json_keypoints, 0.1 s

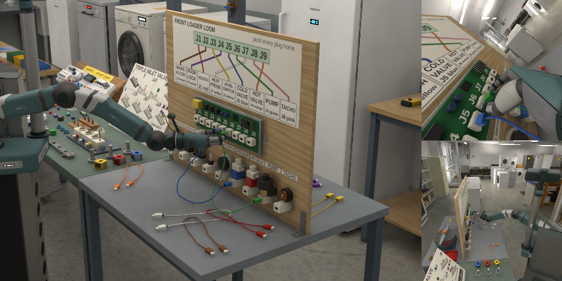R 158 871 258, -47 88 10, 87 48 -11, 18, tips 15 24 124, 15 70 125, 6 43 77. Base. Camera 2334 711 995, -94 5 -33, 6 100 -1
{"arm": {"points": [214.6, 765.9, 246.9, 141.6, 862.0, 260.4, 174.3, 880.1, 256.4], "thumb": [15.4, 23.8, 124.2], "index": [15.2, 69.6, 125.3], "middle": [6.3, 43.4, 76.8]}, "base": [0.0, 0.0, 0.000]}

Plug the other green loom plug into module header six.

{"arm": {"points": [216.7, 760.7, 246.7, 144.1, 857.2, 260.1, 177.4, 875.3, 256.0], "thumb": [15.5, 23.5, 124.3], "index": [15.1, 69.7, 125.3], "middle": [6.3, 43.0, 76.1]}}
